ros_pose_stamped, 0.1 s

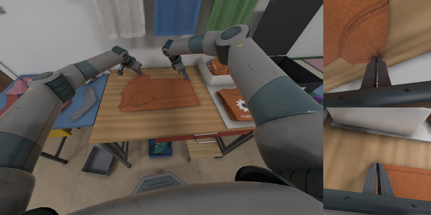R 763 -309 19, -2 -55 -83, -100 5 -1, 5. L 881 26 19, 49 -32 -81, 55 84 0, 4. Base. Camera 129 -12 537, 60 -10 -79, -17 -99 0
right_pose: {position: {x: 0.7632, y: -0.3085, z: 0.0186}, orientation: {x: 0.660, y: -0.694, z: 0.201, w: 0.207}}
right_gripper: {position: 0.0051}
left_pose: {position: {x: 0.8812, y: 0.0260, z: 0.0186}, orientation: {x: 0.273, y: 0.912, z: -0.088, w: 0.293}}
left_gripper: {position: 0.0040}
base: {forward: 0.0000, left: 0.0000, turn_left: 0.000}

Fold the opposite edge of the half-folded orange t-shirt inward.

right_pose: {position: {x: 0.7612, y: -0.3090, z: 0.0155}, orientation: {x: 0.659, y: -0.696, z: 0.201, w: 0.201}}
right_gripper: {position: 0.0065}
left_pose: {position: {x: 0.8783, y: 0.0248, z: 0.0153}, orientation: {x: 0.285, y: 0.909, z: -0.092, w: 0.291}}
left_gripper: {position: 0.0057}
